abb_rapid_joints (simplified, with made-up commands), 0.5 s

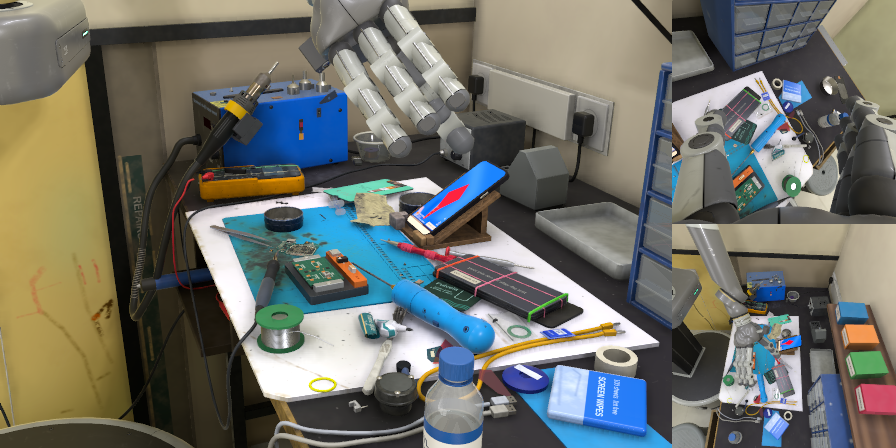R joints -33 26 -36 142 -131 29 -133, 522 -159 200, 48 -55 -68, -44 -82 35, 152, tips 0 -92 176, 30 90 178, 0 90 178, -30 90 178. Torso joints 678. Base. Camera 322 -833 381, 13 92 -37, 99 -15 -1
MoveAbsJ [-32.8,26.3,-35.8,141.8,-131.1,29.4,-132.9], v10, fine, tool0;
g_MoveTo 152.3;
Set_thumb [0.0,-92.3,176.1];
Set_index [30.3,90.1,178.2];
Set_middle [0.0,90.1,178.2];
Set_ring [-30.3,90.1,178.2];
Set_torso [677.7];
Set_base [0.0,0.0,0.0];

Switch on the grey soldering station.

MoveAbsJ [-33.9,25.9,-34.2,141.9,-131.1,29.1,-132.4], v50, fine, tool0;
g_MoveTo 133.3;
Set_thumb [0.0,-78.9,175.5];
Set_index [30.3,76.4,177.6];
Set_middle [0.0,76.4,177.6];
Set_ring [-30.3,76.4,177.6];
